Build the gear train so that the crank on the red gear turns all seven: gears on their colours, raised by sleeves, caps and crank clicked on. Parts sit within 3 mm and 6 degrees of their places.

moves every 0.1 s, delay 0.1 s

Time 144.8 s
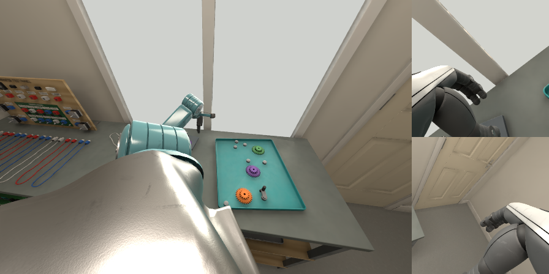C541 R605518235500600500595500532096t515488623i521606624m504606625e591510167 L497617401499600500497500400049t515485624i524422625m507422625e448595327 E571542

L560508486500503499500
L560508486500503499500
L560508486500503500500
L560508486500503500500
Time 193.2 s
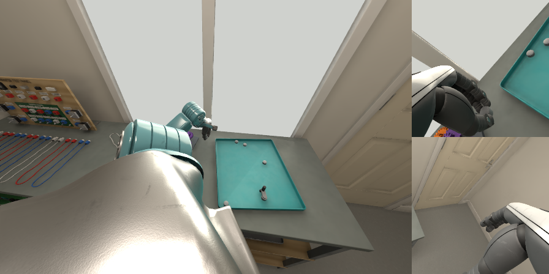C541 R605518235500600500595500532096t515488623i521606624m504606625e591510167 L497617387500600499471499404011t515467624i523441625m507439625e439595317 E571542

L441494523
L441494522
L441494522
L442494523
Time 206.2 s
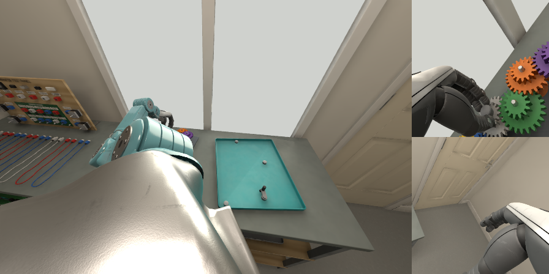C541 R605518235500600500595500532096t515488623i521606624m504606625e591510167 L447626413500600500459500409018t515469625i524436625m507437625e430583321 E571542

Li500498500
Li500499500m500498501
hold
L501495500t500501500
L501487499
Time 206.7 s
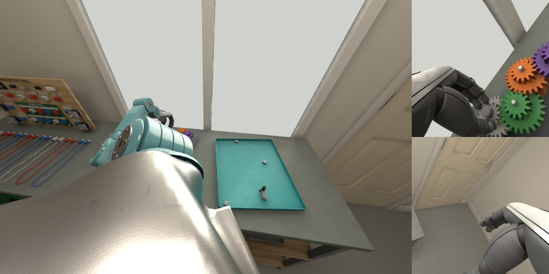C541 R605518235500600500595500532096t515488623i521606624m504606625e591510167 L447626413500600500459500409026t515473625i524433625m507432625e430583321 E571542

L509478496
L521471492
L537475486t500501500i500498500m500499500
L550486480
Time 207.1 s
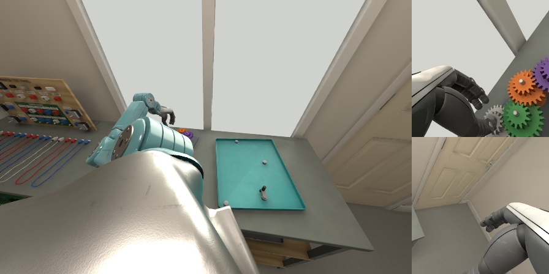C541 R605518235500600500595500532096t515488623i521606624m504606625e591510167 L453615411500600501459501409026t515474625i524433625m507433626e429582320 E571542

L558497476t500501500i500499500
L560504476500500500500
L560508476
L560509476
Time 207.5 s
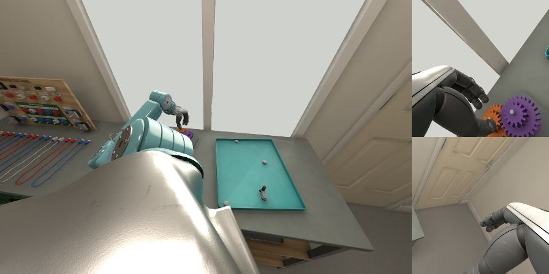C541 R605518235500600500595500532096t515488623i521606624m504606625e591510167 L474614402499600501459500409028t515475625i524431625m507432626e431585319 E571542

L560508476
L560508477
L560509477
L560509476
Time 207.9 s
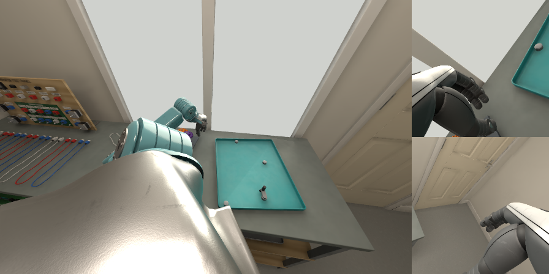C541 R605518235500600500595500532096t515488623i521606624m504606625e591510167 L499618392499600501459500409028t515475625i524431625m507432626e438590323 E571542

L560509476e529506520
L560509476
L560509476
L560509476
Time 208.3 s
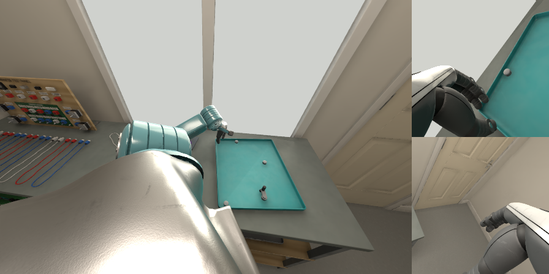C541 R605518235500600500595500532096t515488623i521606624m504606625e591510167 L525622382499600501459500409028t515475625i524431625m507432626e450593331 E571542

L560509476
L560509476
L560509475
L560509475
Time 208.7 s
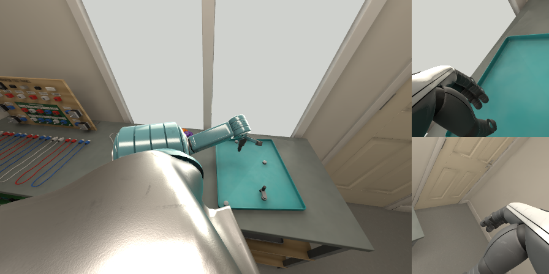C541 R605518235500600500595500532096t515488623i521606624m504606625e591510167 L553626371499600501460500409028t515475625i524431625m507432626e477599335 E571542

L556512477
L550516480
L534517486
L517516492
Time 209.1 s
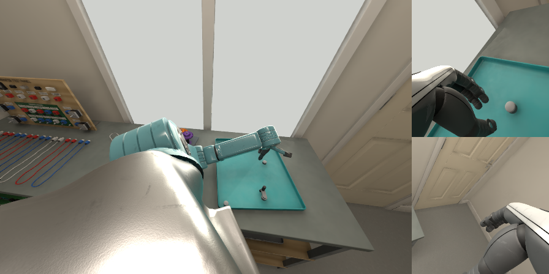C541 R605518235500600500595500532096t515488623i521606624m504606625e591510167 L574631363499600501459500409028t515475625i524431625m507432626e493601331 E571542

L505512497
hold
hold
hold
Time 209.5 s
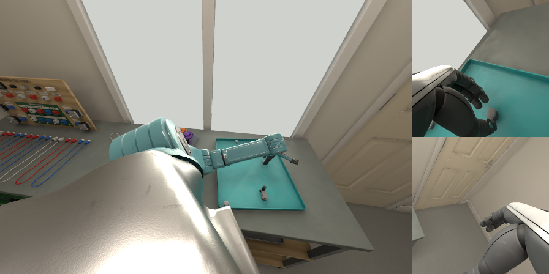C541 R605518235500600500595500532096t515488623i521606624m504606625e591510167 L578636361500600500459500409028t515475625i524431625m507432626e497603329 E571542

L500504500
L500508500499500500500
L500510500
L500510500
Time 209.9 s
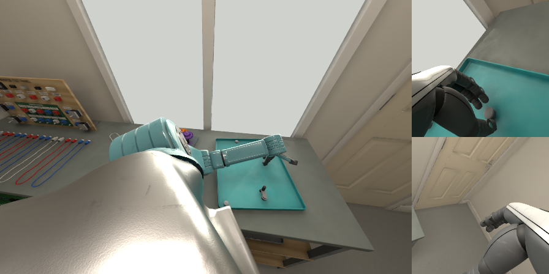C541 R605518235500600500595500532096t515488623i521606624m504606625e591510167 L578638361500600500459500409028t515475625i524431625m507432626e497603328 E571542

hold
hold
L500500500
Lt500493500i500506500m500506500
Lt500488500i500511500m500512500
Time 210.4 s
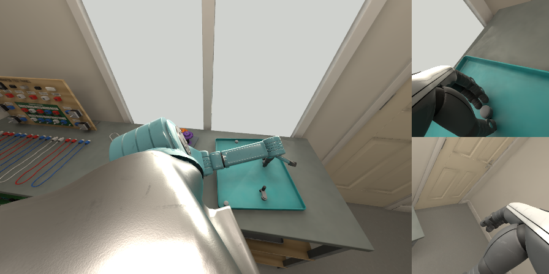C541 R605518235500600500595500532096t515488623i521606624m504606625e591510167 L578640361500600500459500409028t515475625i524431625m507432626e496603328 E571542

Lt501496499i500502499m500502499
Lt501490497i499505498m499505498
Lt502485495i499506498m499506497
Li499508498m499508497
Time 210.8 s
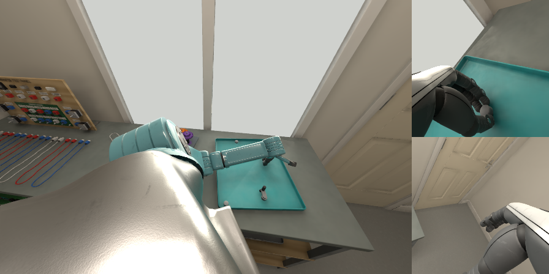C541 R605518235500600500595500532096t515488623i521606624m504606625e591510167 L578640361500600500459500409013t515466624i524437625m506439625e496603328 E571542

Lt501487496i499508498
hold
Lt500488496
hold
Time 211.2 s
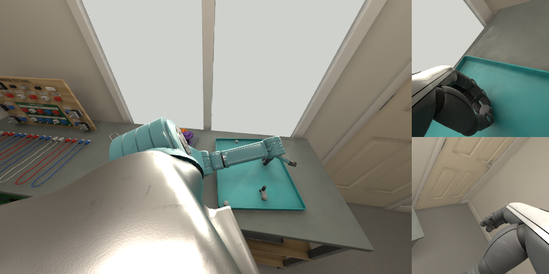C541 R605518235500600500595500532096t515488623i521606624m504606625e591510167 L578640361500600500459500409011t516465624i524439625m506440624e496603328 E571542

hold
L498493501t500493498i499505499m500504499
L494486502
L480479507
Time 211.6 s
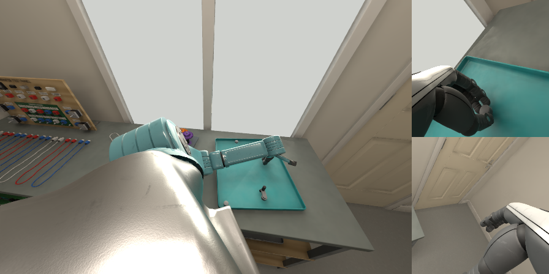C541 R605518235500600500595500532096t515488623i521606624m504606625e591510167 L578638361500600500459500409011t515465624i524438625m506440625e496603328 E571542

L464477512
L451479518t499491497i499505498
L443485521t500489497i499506498m500505498
L439489522t500488496m500506497
